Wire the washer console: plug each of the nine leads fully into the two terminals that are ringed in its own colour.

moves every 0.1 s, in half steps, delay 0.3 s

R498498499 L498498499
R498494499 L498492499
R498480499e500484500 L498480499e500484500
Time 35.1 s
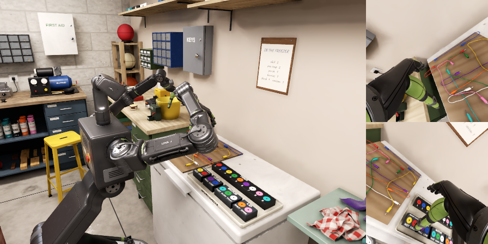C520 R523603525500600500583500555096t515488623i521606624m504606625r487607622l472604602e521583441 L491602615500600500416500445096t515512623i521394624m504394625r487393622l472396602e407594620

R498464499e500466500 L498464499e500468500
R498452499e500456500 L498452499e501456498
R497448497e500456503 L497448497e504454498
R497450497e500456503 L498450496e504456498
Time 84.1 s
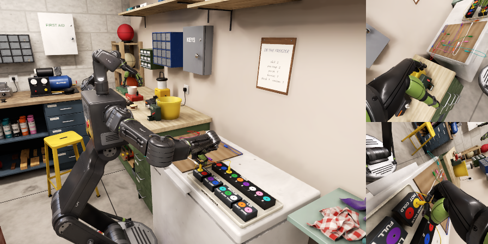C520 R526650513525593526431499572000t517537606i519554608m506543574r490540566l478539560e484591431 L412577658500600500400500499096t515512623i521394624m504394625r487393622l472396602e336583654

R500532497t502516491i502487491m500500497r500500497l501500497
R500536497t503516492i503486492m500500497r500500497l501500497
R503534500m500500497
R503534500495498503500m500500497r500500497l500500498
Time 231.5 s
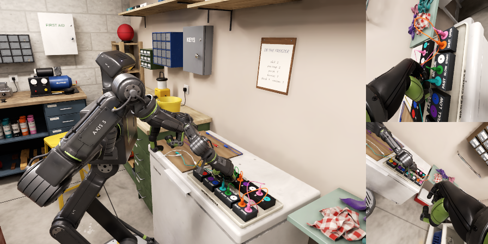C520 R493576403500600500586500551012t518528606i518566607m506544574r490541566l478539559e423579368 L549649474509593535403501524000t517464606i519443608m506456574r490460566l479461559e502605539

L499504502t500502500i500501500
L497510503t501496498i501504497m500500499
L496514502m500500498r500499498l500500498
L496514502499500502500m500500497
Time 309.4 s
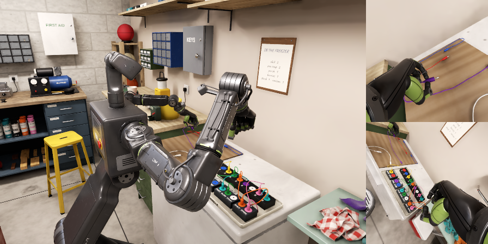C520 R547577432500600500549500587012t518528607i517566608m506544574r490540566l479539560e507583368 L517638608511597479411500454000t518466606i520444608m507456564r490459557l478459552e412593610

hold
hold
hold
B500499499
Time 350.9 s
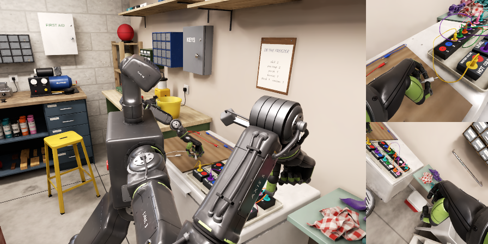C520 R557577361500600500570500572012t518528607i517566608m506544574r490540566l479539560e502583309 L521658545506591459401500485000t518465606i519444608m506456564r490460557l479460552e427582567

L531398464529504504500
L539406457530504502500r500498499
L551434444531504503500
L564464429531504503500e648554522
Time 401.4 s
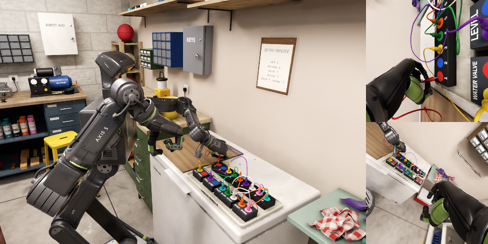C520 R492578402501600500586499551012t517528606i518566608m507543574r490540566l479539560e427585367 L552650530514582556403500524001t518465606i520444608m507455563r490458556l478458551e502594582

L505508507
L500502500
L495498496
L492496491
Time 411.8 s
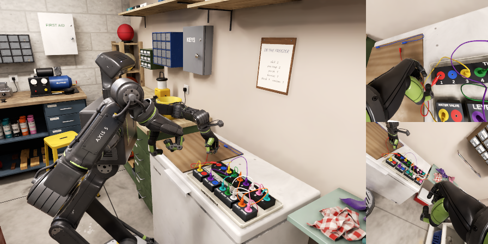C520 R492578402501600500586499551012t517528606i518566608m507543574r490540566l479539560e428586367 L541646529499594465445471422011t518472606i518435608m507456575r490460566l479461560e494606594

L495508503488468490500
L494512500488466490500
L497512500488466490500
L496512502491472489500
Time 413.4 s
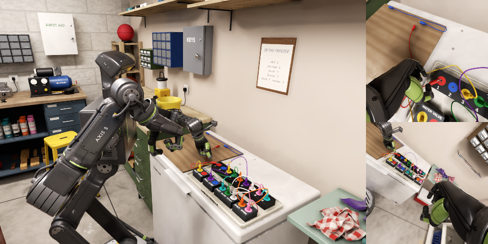C520 R492578402501600500586499551012t517528606i518566608m507543574r490540566l479539560e427585367 L541653529535583456483459410011t518472606i518435608m507456575r490460566l479461560e489617595

L503508497
L503508497
L503508497
L503508497
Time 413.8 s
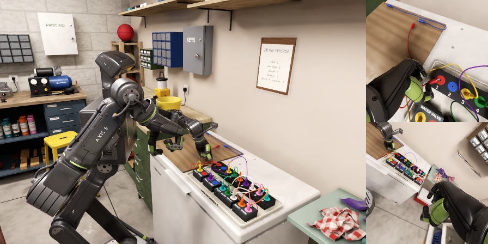C520 R492578402501600500586499551012t517528606i518566608m507543574r490540566l479539560e427585367 L541656528534583456483459410011t518472606i518435608m507456575r490460566l479461560e489618594

L503506497
L500506497
L500508497
hold
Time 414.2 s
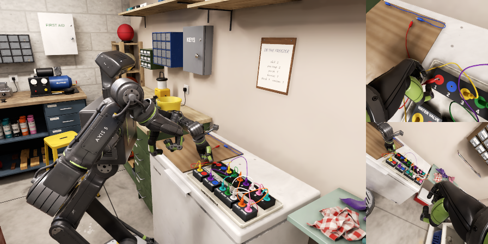C520 R492578402501600500586499551012t517528606i518566608m507543574r490540566l479539560e427585367 L542658527534583456483459410011t518472606i518435608m507456575r490460566l479461560e490619593

hold
hold
Lt500495500i500505500
hold
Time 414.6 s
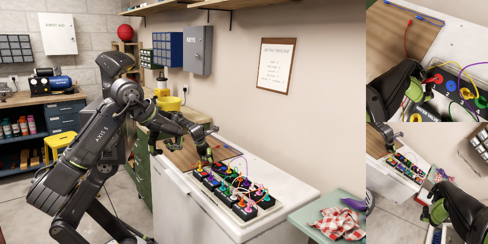C520 R492578402501600500586499551012t517528606i518566608m507543574r490540566l479539560e427585367 L543659526534583456483459410011t518472606i518435608m507456575r490460566l479461560e490619592

Li500505500
Lt500498500i501505500
Li501505500
Lt500498500i501505500
Lt500501499i500501499
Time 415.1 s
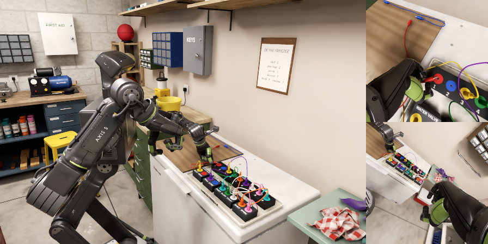C520 R492578402501600500586499551012t517528606i518566608m507543574r490540566l479539560e427585367 L543659526534583456483459410004t518467606i518440608m507456575r490460566l479461560e490619592

Lt500497498i500503498m500500498r500500498l500500499
Lt501494496i501505496m500500497r500500497l501500497
Lt501493497i501506497m500500497
L499498502t501493498i501507497m500500497r500500497l501499497
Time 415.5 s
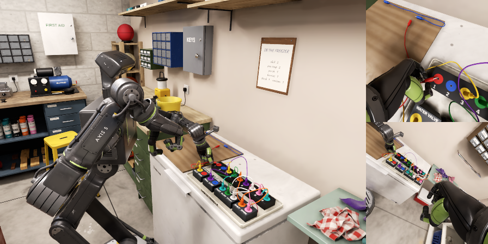C520 R492578402501600500586499551012t517528606i518566608m507543574r490540566l479539560e427585367 L543659526534583456483459410003t517468606i519443608m507456575r490460566l479461560e490619592

Lm500500497r500500497l501500497e504494501
Li501508497m500500497
L499492502t501493497m500500497r500500497l500500498
L499480502500502500500
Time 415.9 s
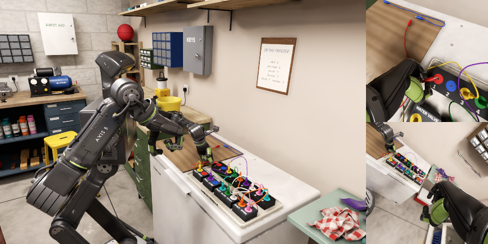C520 R492578402501600500586500551012t517528606i518566608m507543574r490540566l479539560e427585367 L543659526534583456483459410001t518466606i519444607m507456571r490460562l479460556e490619592

L500470503502506504500m500500497r500499497l500500498
R497498503 L502468504508516509500
L506474502513526516500m500500497l500499498
L507482504514530517500m500500497r499499498
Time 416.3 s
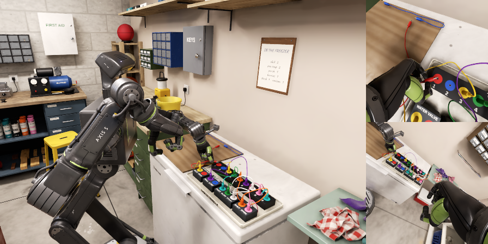C520 R492578402501600500586499551012t517528606i518566608m507543574r490540566l479539560e428586367 L543657526534583456482460410001t518466606i519444608m507456567r490460559l479460554e490618592

L507486504515530516500
L507488504517530514500m500499499r499499499l500499499
L509488505517530514500
L509488505517530514500e518460489
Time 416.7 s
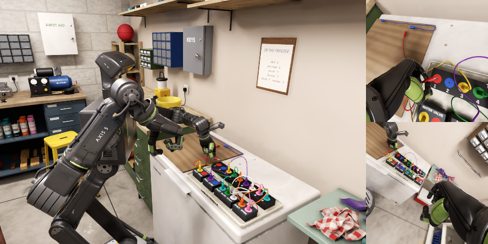C520 R492578402501600500586499551012t517528606i518566608m507543574r490540566l479539560e428586367 L544652527516590459470465411001t518466606i519444608m507456564r490458557l479459552e493613591

L509488505517530514500e520450486
L509488505518530513500e517460483
L507490504518530510500e514472481
L507490504519530509500
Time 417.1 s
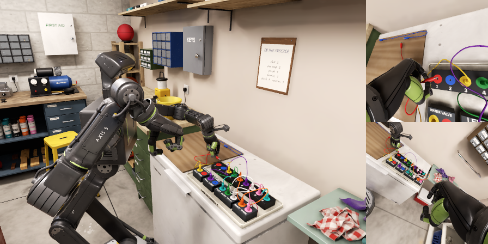C520 R492578402501600500586499551012t517528606i518566608m507543574r490540566l479539560e428586367 L545650528497595470453472416001t518466606i519444608m507455563r490458556l478459551e497606588

L507490504520530507500
L506490502520530507500e513470479
L506490502522530508500e513458479
L507488504520530507500e512462476
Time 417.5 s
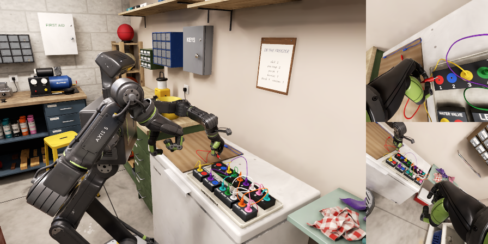C520 R492578402501600500586499551012t517528606i518566608m507543574r490540566l479539560e427585367 L547648529484598486437480425001t518466606i519444608m507455563r490458556l478459551e500599585

L506490502520530507500
L506490502522528506500
L506490502523530504500
L503490503521530503500
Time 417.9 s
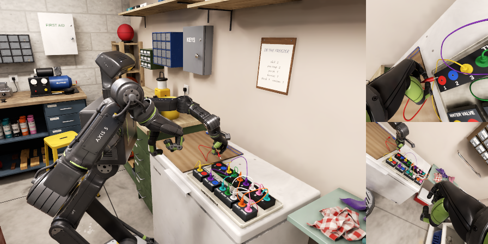C520 R492578402501600500586499551012t517528606i518566608m507543574r490540566l479539560e427585367 L549646530478597507422486439001t518466606i519444608m507455563r490458556l478459551e503592580

L503490503520530501500
L503492503521530500500
L503494503523530498500
L502496501521530497500
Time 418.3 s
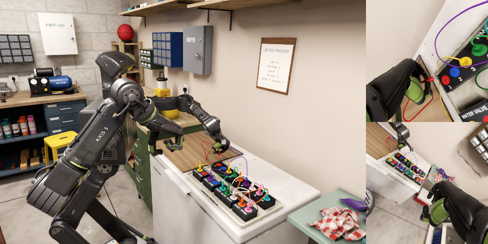C520 R492578402501600500586499551012t517528606i518566608m507543574r490540566l479539560e428585367 L550645531479594528410493456001t518466606i519444608m507455563r490458556l478459551e504588576

L499500502521530497500
L496508499522530496500
L496514499520528496500
L494518500514522496500e502498491
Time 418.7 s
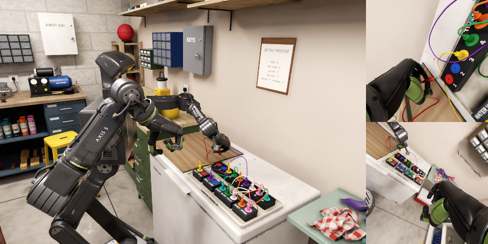C520 R492578402501600500586499551012t517528606i518566608m507543574r490540566l479539560e428585367 L551644532488587547403499477001t518466606i519444608m507455563r490458556l478459551e505586574

L496518502511516496500
L499514502
L497512500
L499506502
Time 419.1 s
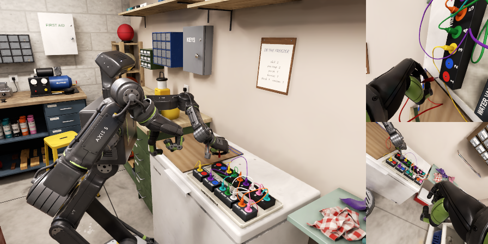C520 R492578402501600500586499551012t517528606i518566608m507543574r490540566l479539560e427585367 L551647532501580560400504496001t518466606i519444608m507455563r490458556l478459551e505585573

hold
hold
hold
hold
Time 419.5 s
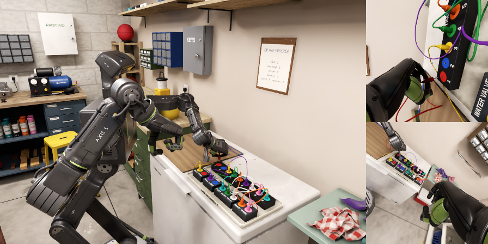C520 R492578402501600500586500551012t517528606i518566608m507543574r490540566l479539560e427585367 L552649532503579561400505498001t518466606i519444608m507455563r490458556l478459551e505586573

L492502493
L489508488
L492508491
L497508500
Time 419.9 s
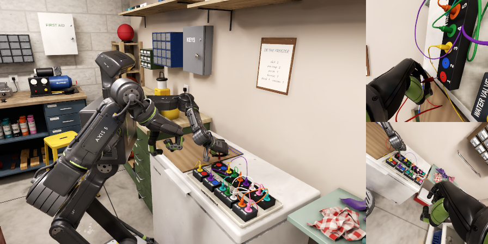C520 R492578402501600500586499551012t517528606i518566608m507543574r490540566l479539560e427585367 L552649532503579561400505498001t518466606i519444608m507455563r490458556l478459551e505586573

L500506506
L502506510
L505508510
L503508508
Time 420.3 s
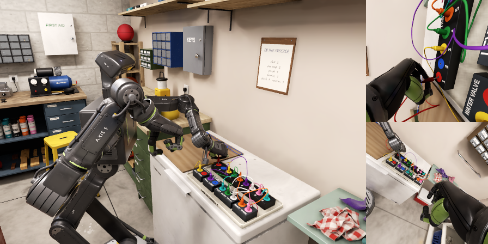C520 R492578402501600500586499551012t517528606i518566608m507543574r490540566l479539560e427585367 L550652530503579561400505498001t518466606i519444608m507455563r490458556l478459551e505588571

L500502503
L498498496
L498496490
L496496486
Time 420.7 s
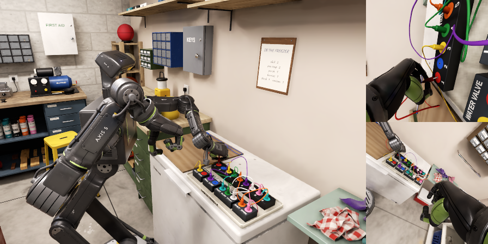C520 R492578402501600500586499551012t517528606i518566608m507543574r490540566l479539560e427585367 L551653531503579561400505498001t517466606i519444608m507455563r490458556l478459551e505589572

L495498485
L495500485
L496502486
L497502492
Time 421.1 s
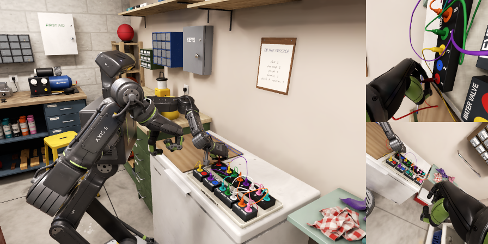C520 R492578402501600500586499551012t517528606i518566608m507543574r490540566l479539560e427585367 L551653529503579561400505498001t517466606i519444608m507455563r490458556l478459551e505589570

hold
L497502500t502492496i502508495r500499500
hold
hold
